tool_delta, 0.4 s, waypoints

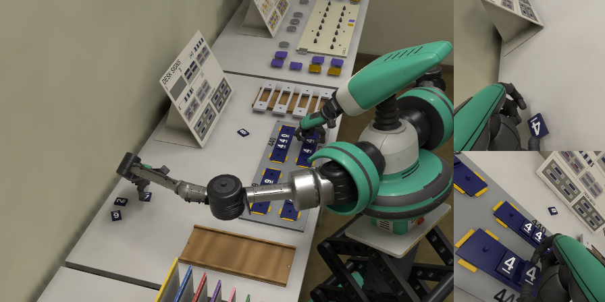R 304 1207 1590, 9 99 6, -95 7 30, 20, tips 16 22 107, 17 70 108, 6 45 63, -10 43 56, -22 42 51. L -262 1215 1335, -1 100 0, -9 0 -100, 30, tips 16 -16 107, 16 -78 108, 6 -44 74, -10 -40 66, -21 -39 60. Base. Camera 2023, 0 62 79, 100 0 0

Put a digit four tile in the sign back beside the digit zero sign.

R501502515500501500485t500507497i501492497r500499500l500500500 L500500527t500500501i500500500m500500500r500500499l500500500 B500500500
